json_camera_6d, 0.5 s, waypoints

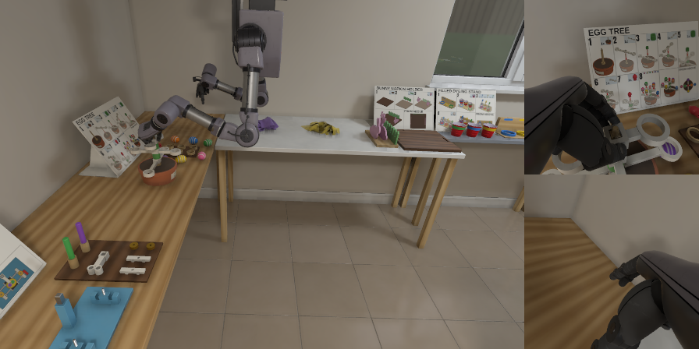R -377 -464 1901, -15 84 52, -38 -53 76, 96, tips 15 -12 123, 26 105 124, 5 106 125, -11 40 69, -27 37 63. L -477 -156 1354, -4 46 89, 100 2 4, 23, tips 15 -26 125, 22 -63 126, 5 -64 125, -12 -43 56, -28 -40 51. Base. Camera 733, 4 -87 -48
{"right": {"position": [-0.377, -0.464, 1.901], "rotation": [-0.912, 0.083, -0.402, -0.382, -0.531, 0.757], "gripper": 0.096, "thumb": [0.015, -0.012, 0.123], "index": [0.026, 0.105, 0.124], "middle": [0.005, 0.106, 0.125], "ring": [-0.011, 0.040, 0.069], "little": [-0.027, 0.037, 0.063]}, "left": {"position": [-0.477, -0.156, 1.354], "rotation": [-0.003, -0.886, 0.463, 0.999, 0.017, 0.039], "gripper": 0.023, "thumb": [0.015, -0.026, 0.125], "index": [0.022, -0.063, 0.126], "middle": [0.005, -0.064, 0.125], "ring": [-0.012, -0.043, 0.056], "little": [-0.028, -0.040, 0.051]}, "base": [0.000, 0.000, 0.000]}

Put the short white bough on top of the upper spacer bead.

{"right": {"position": [-0.377, -0.464, 1.901], "rotation": [-0.912, 0.083, -0.402, -0.382, -0.531, 0.757], "gripper": 0.096, "thumb": [0.015, -0.012, 0.123], "index": [0.026, 0.105, 0.124], "middle": [0.005, 0.106, 0.125], "ring": [-0.011, 0.040, 0.067], "little": [-0.027, 0.037, 0.060]}, "left": {"position": [-0.476, -0.156, 1.355], "rotation": [-0.003, -0.886, 0.463, 0.999, 0.017, 0.039], "gripper": 0.025, "thumb": [0.015, -0.025, 0.125], "index": [0.022, -0.065, 0.126], "middle": [0.005, -0.065, 0.125], "ring": [-0.012, -0.042, 0.056], "little": [-0.028, -0.040, 0.051]}, "base": [0.000, 0.000, 0.000]}
